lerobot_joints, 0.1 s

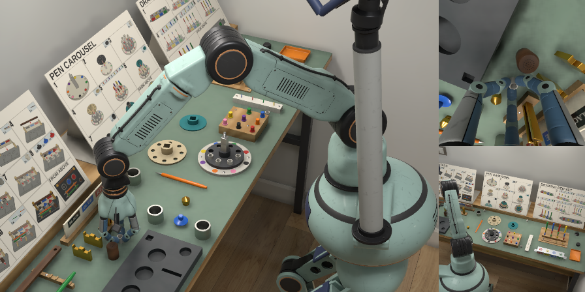R joints -28 43 84 -6 44 41, 487 272 22, 1 0 -100, 99 -15 1, 9, tips 0 -11 146, 13 7 146, -11 6 146. Torso joints 248. Base. Camera -34 1311 1187, 20 -77 -61, -97 -25 0
{"j1.pos": -27.9, "j2.pos": 43.5, "j3.pos": 84.2, "j4.pos": -6.5, "j5.pos": 44.2, "j6.pos": 40.8, "grip.pos": 7, "thumb_x.pos": 0.0, "thumb_y.pos": -10.8, "thumb_z.pos": 145.7, "index_x.pos": 13.4, "index_y.pos": 7.1, "index_z.pos": 146.5, "middle_x.pos": -10.5, "middle_y.pos": 6.2, "middle_z.pos": 146.1, "t1.pos": 248.3, "forward.pos": 0.0, "left.pos": 0.0, "turn_left.pos": 0.0}

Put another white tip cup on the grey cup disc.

{"j1.pos": -27.9, "j2.pos": 43.3, "j3.pos": 84.2, "j4.pos": -6.5, "j5.pos": 44.4, "j6.pos": 40.8, "grip.pos": 0, "thumb_x.pos": 0.0, "thumb_y.pos": -3.6, "thumb_z.pos": 141.8, "index_x.pos": 1.5, "index_y.pos": 2.0, "index_z.pos": 140.5, "middle_x.pos": -0.5, "middle_y.pos": 1.0, "middle_z.pos": 141.0, "t1.pos": 248.3, "forward.pos": 0.0, "left.pos": -0.1, "turn_left.pos": 0.0}
